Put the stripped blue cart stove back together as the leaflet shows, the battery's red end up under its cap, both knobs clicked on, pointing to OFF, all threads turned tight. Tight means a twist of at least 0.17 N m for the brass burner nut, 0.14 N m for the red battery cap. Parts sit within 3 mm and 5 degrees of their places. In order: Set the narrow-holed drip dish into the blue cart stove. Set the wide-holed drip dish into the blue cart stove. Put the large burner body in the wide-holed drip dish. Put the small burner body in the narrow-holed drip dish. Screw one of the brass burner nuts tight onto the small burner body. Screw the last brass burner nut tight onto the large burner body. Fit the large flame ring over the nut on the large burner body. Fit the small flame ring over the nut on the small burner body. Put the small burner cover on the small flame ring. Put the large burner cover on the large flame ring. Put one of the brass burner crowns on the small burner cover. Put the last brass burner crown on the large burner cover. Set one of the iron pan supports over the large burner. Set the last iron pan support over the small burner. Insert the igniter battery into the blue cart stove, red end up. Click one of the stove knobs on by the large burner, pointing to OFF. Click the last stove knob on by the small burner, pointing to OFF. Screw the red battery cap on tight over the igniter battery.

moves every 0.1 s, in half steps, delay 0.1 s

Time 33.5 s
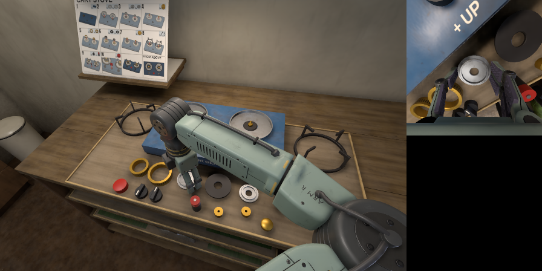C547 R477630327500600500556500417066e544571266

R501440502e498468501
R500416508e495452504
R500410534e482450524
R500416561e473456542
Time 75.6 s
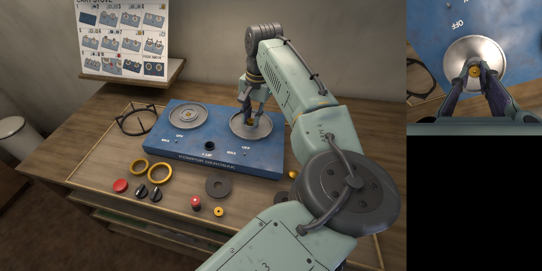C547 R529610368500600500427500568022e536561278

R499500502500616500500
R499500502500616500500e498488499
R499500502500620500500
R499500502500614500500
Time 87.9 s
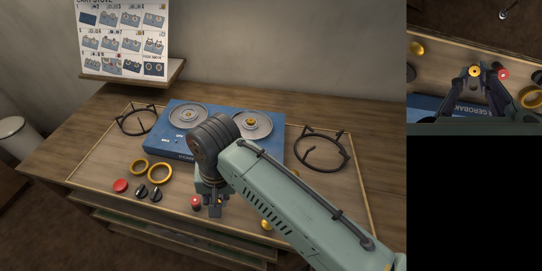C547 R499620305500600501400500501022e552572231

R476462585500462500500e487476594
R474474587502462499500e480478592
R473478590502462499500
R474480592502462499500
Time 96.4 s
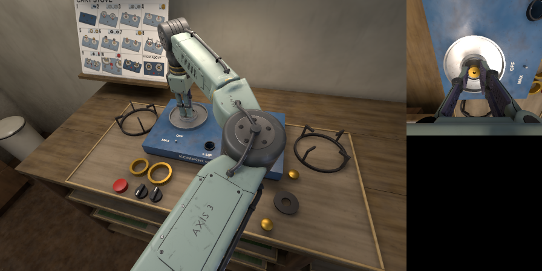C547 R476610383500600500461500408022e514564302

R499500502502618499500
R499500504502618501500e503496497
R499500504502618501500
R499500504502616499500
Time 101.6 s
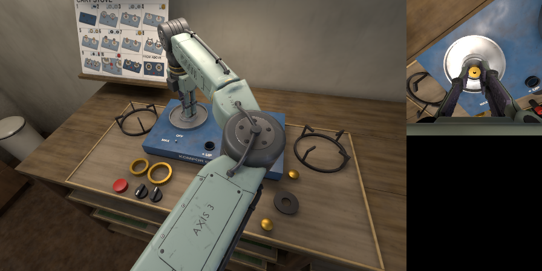C547 R476610383500600500560500420022e514565302

R500500500500618500500e501496498
R500500500500616500500
R500500500500616500500e501496498
R498500501500614500500
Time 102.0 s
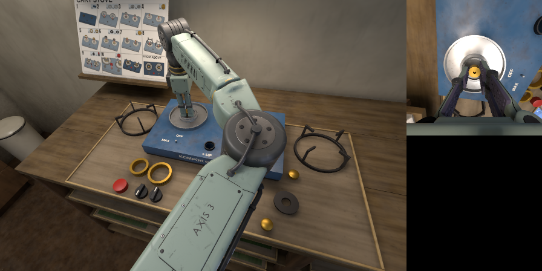C547 R476610383500600500481500402022e514564302

R499500502500618500500e499498498
R499500502500616500500
R499500502502618501500e503496497
R499500502502618501500
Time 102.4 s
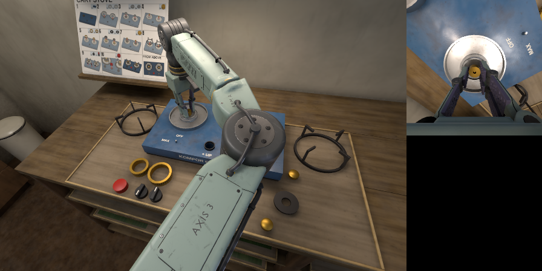C547 R476610383500600499415500448022e514564302

R499500502502618499500e501496498
R499500502500618500500
R499500502500616500500e499496498
R499500504502618501500
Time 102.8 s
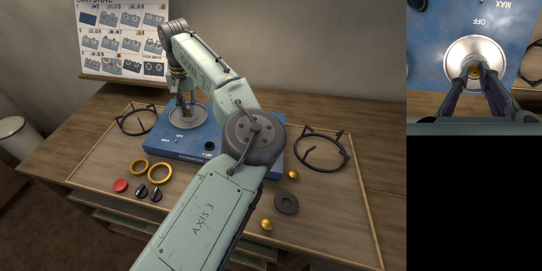C547 R476610383500600499404501529022e514563302

R499500504502618499500e499492498
R499500504502618499500
R499500504502618499500e499492498
R501500504502616499500
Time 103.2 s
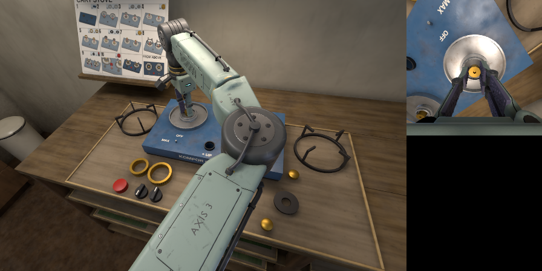C547 R476610383500600499457501590022e514563302

R501500504502616499500e501494498
R501500504502602499500
R501500504502576499510
R501500504502518499508
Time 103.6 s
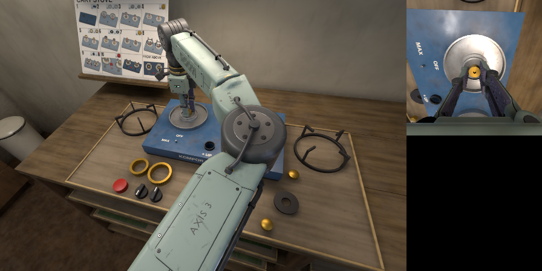C547 R476610383500600499532501595022e514562302

R501500504502458499500e501496498
R500500500500412500500
R500500500500390500500
R500500500500384500500e500502500
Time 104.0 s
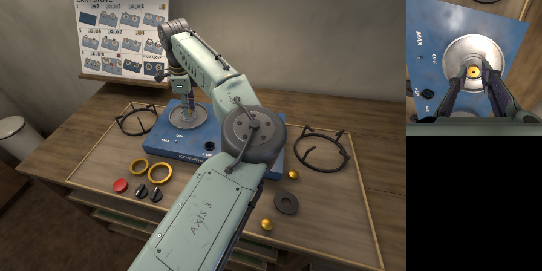C547 R476610383500600500498500600030e514562302

R500502500500384500500
R500500500500382500500
R500500500500384500500e500500500
R500500500500384500500
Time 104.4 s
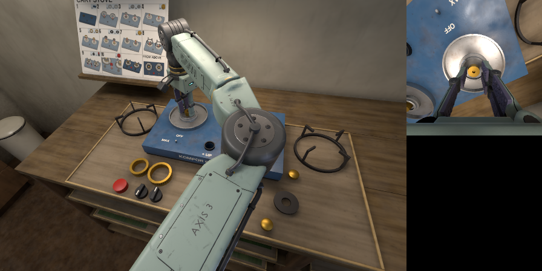C547 R476610383500600500425500566030e514563302

R500498500500380500500
R500500500500382500500e499504502
R500500500500384500500
R500500500502384499500e502500499
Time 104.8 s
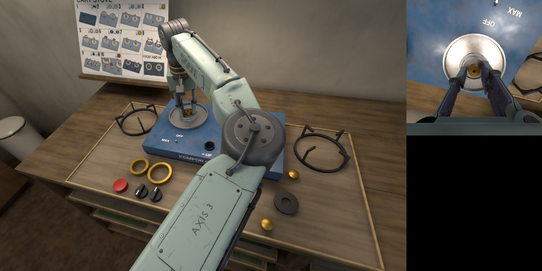C547 R476610383500600500401500487030e514564302

R500500500500384500500
R500500500500384500500e500500500
R500500500500384500500
R500500500502384499500e502500499
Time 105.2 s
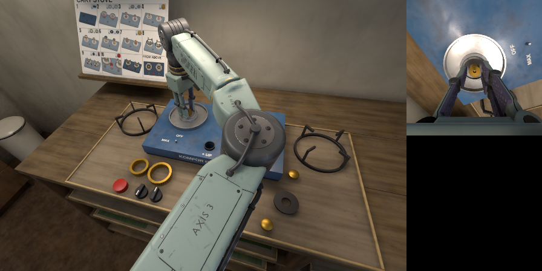C547 R476610383500600500442500418030e514564302

R500502500500384500500
R500500500499382498500e497500503
R500500500500384500500
R500500500500384500500e500500500
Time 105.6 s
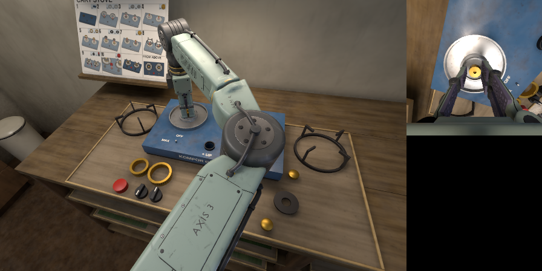C547 R476610383500600500522500402030e514565302

R500502500500382500500
R500500500500380500500e501498498
R500500500500384500500
R502498499500396500500
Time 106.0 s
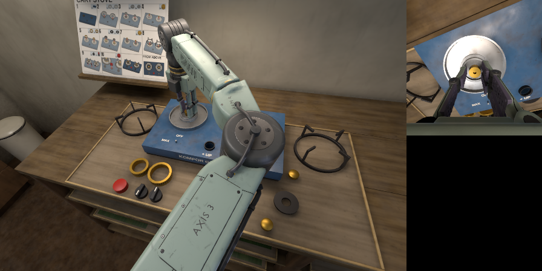C547 R476610383500600500587500451030e514565302

R500500500500416500500e500500500
R500500500500452500500
hold
R500500500500498500500
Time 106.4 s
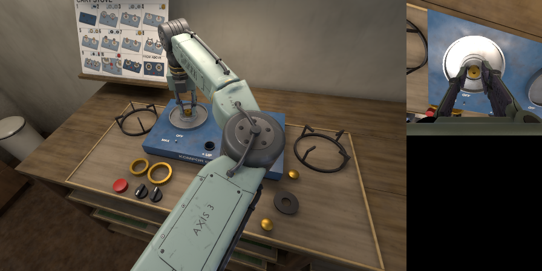C547 R476610383500600500600500498030e514565302

hold
R500500500500506500483
R500500500500532500500
R500500500500562500500
R500500500500592500500e500498500
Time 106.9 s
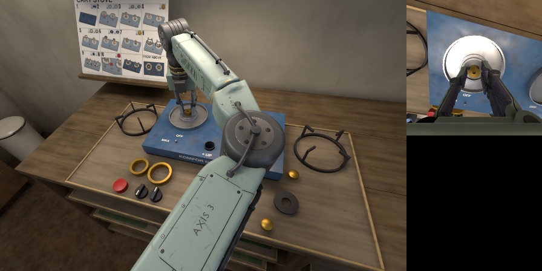C547 R476610383500600500599500490026e514565302

R501500502500608500500
R501500502502616499500e500494500
R501500502502616499500
R501500502500616500500e501494498
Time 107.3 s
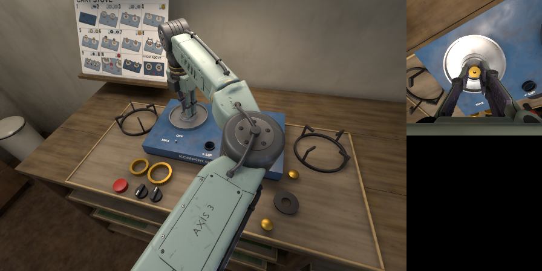C547 R476610383500600500568500427022e514565302

R501500502500618500500
R501500502500616500500
R501500502500616500500e498498501
R500500500500616500500
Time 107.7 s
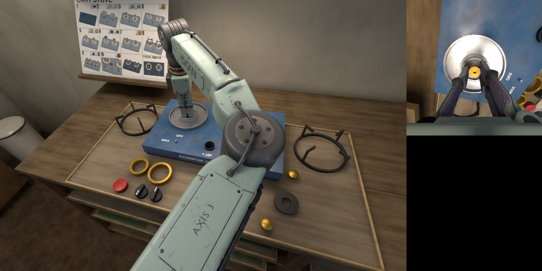C547 R476610383500600500491500400022e514565302

R500500500500616500500e503494495
R501500502500618500500
R499500502500616500500e499496498
R499500502502618499500
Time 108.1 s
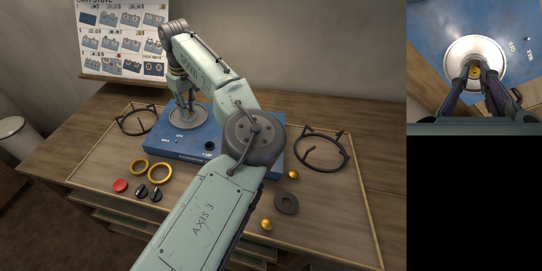C547 R476610383500600500421500439022e514564302

R499500502502618499500e501496498
R499500502502618499500
R499500502502616499500e501494498
R499500502502618499500
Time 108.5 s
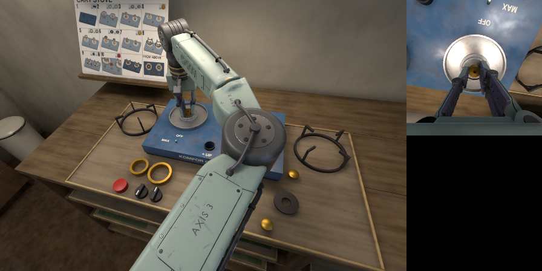C547 R476610383500600500402500518022e514564302

R499500502502620501500e503496497
R499500504502618501500
R499500504502618499500e498494501
R499500504502616499500
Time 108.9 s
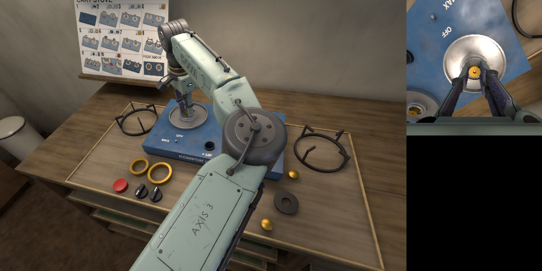C547 R476610383500600500449500586022e514563302

R499500504502616499500e499490498
R501500504502602501500
R501500504502578501510
R501500504502518499508
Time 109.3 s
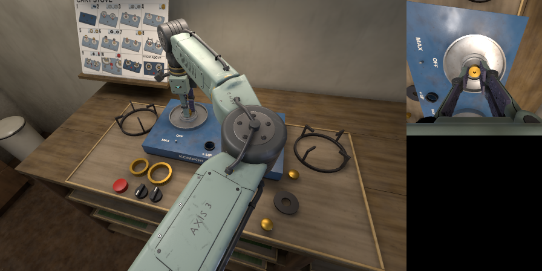C547 R476610383500600500525500597022e514562302

R499500504500456500500e498500501
R498500501500412500500
R500500500500392500500e501500498
R502500499500382500500
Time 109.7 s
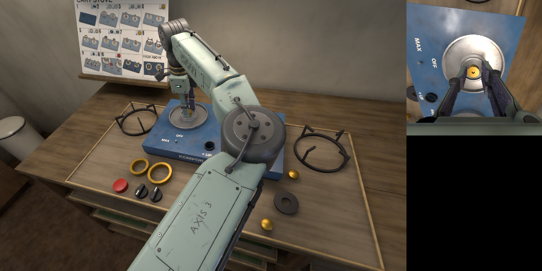C547 R476610383500600500509500600030e514562302

R500500500500384500500
R500500500500384500500e500502500
R500500500500382500500
R500500500500384500500
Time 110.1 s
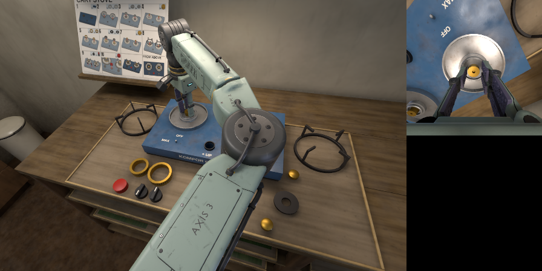C547 R476610383500600500432500573030e514563302

R500502500500382500500e500502500
R500500500502384499500
R500500500502382499500
R500500500500382500500e499502502
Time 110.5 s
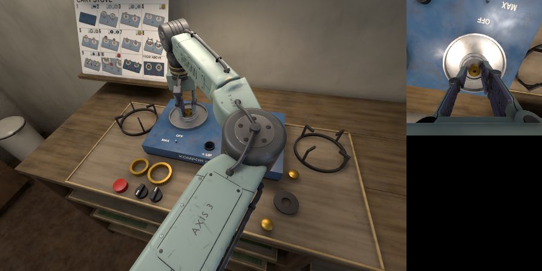C547 R476610383500600500400500499030e514564302

R500500500499382498500
R500500500499382498500e498498501
R498500501500382500500
R500500500500382500500e499500502
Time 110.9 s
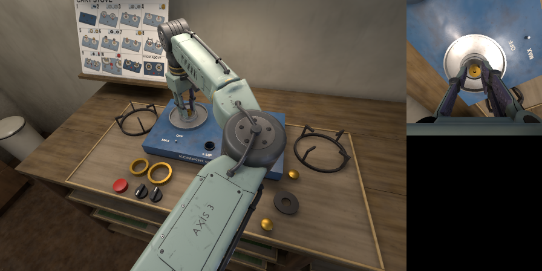C547 R476610383500600500434500425030e514564302

R500500500500382500500
R500500500500382500500e500500500
R500500500500384500500
R500500500500384500500e500498500
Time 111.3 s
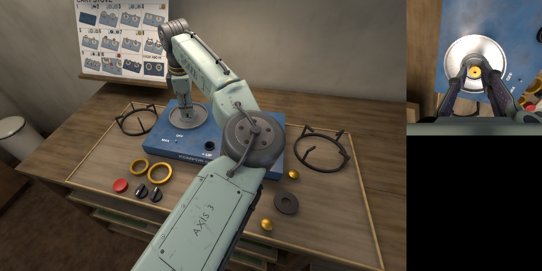C547 R476610383500600500512500401030e514565302

R500502500500382500500
R500500500500384500500
R500500500500386500500e501500498
R500500500500400500500
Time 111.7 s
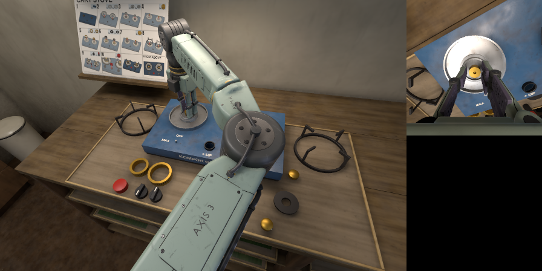C547 R476610383500600500582500443030e514565303

R502500499502422499483
R500500500500482500500
R500500500500542500500e500496500
R500500500500588500500
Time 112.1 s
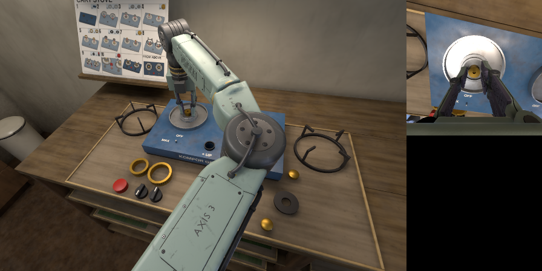C547 R476610383500600500599500488025e514566302

R500500500500608500500e500496500
R500500500500616500500
R498500501500618500500e498494501
R498500501500618500500
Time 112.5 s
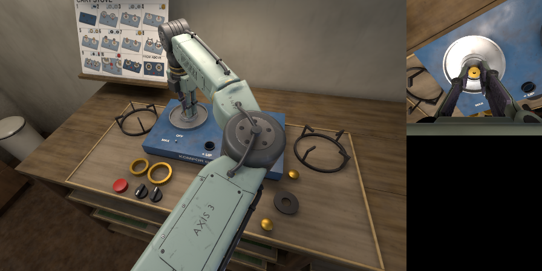C547 R476610383500600500569500427023e514565302

R498500501500616500500
R499500502500618500500e498496501
R499500502500618500500
R499500502502618501500
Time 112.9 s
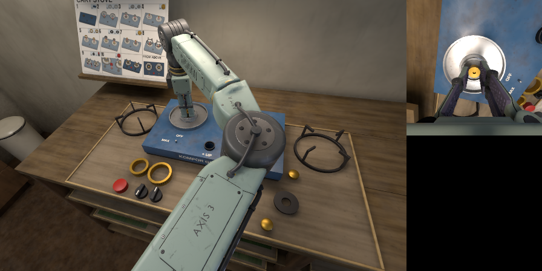C547 R476610383500600500491500400022e514565302

R499500502502616501500e501498502
R499500502502616501500
R499500504500618500500e496490501
R499500504500616500500
